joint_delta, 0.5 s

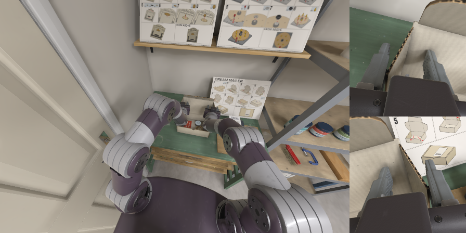R joints -16 7 78 55 39 -36 -25, 639 -105 174, 94 -11 -31, -11 -99 -1, 50. L joints -16 22 44 84 31 -44 -15, 639 101 174, 94 10 -33, 10 -99 1, 51. Torso joints 716. Base. Camera 19 18 740, 64 15 -75, 23 -97 0

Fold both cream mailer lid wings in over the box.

R500501497501503503497494 L497502497499511501494494 B500500500
